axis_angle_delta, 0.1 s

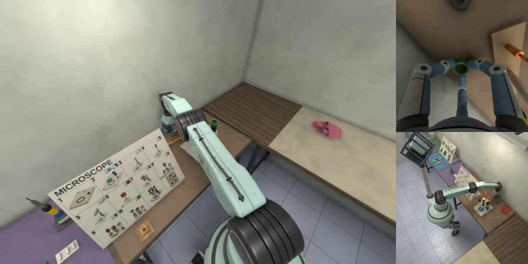R 674 -224 820, 8 0 -100, -51 86 -4, 29, tips 0 -24 146, 17 10 145, -19 12 145. Base. Camera 29 153 1543, 50 -49 -72, -70 -71 0

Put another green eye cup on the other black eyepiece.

position: 0.0 0.0 1.4; rotation: 0.02 0.10 -0.99 0.2; gripper: 1.4; thumb: 0.0 0.8 -0.3; index: -0.5 -0.4 -0.3; middle: 0.8 -0.7 -0.4
